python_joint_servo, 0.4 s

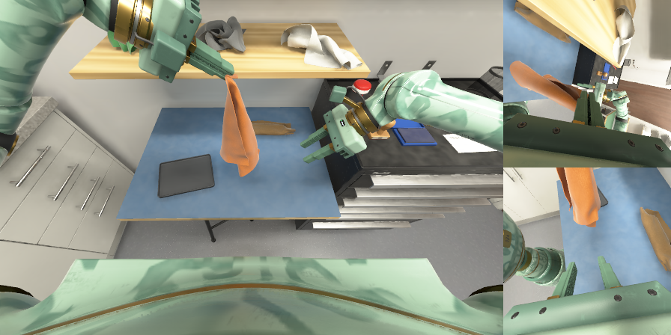R joints 77 62 -77 121 122 -70 -19, 398 -148 1029, 0 62 -79, 100 0 0, 40. L joints 81 41 -49 122 115 -84 108, 434 47 1219, 26 -74 -63, 0 -65 76, 2. Torso joints 360. Base. Head 0 58. Camera 127 0 1382, 53 0 -85, 0 -100 0
right.servo_j([1.348, 1.089, -1.347, 2.116, 2.136, -1.221, -0.333])
right.gripper.move(0.040)
left.servo_j([1.413, 0.723, -0.857, 2.124, 2.009, -1.474, 1.893])
left.gripper.move(0.002)
torso.move(0.360)
base.move(0.000, 0.000, 0.000)
head.move(-0.001, 1.013)

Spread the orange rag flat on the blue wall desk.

left.gripper.move(0.000)
